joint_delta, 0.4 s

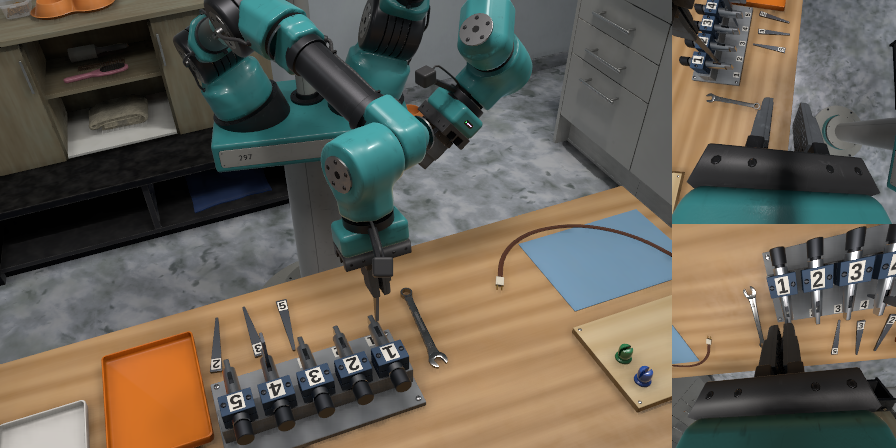R joints -27 64 54 -22 62 22, 794 66 178, 18 6 -98, 23 -97 -2, 4. L joints -2 24 106 43 43 -111, 571 166 237, 23 -74 -64, -97 -22 -10, 28. Camera 1420 -3 832, -76 2 -65, 9 99 -7

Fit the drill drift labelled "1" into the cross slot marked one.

R500498518480478513496
